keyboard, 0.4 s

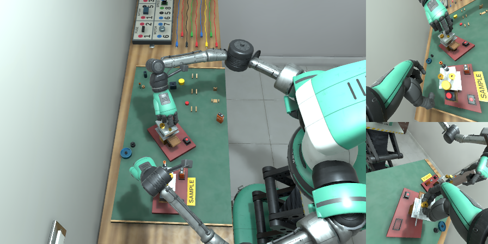R -52 1012 706, 0 100 0, 33 0 -94, 9, tips 11 34 123, 25 58 124, 6 57 124, -10 43 56, -22 42 51. L -109 974 449, 0 100 0, 48 0 -88, 38, tips 15 -10 114, 15 -83 115, 6 -43 74, -10 -41 66, -22 -39 60. Base. Camera 1157, 0 82 57, 100 0 0

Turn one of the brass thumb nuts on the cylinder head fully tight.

R> e9 x9 thumb 1 0 0
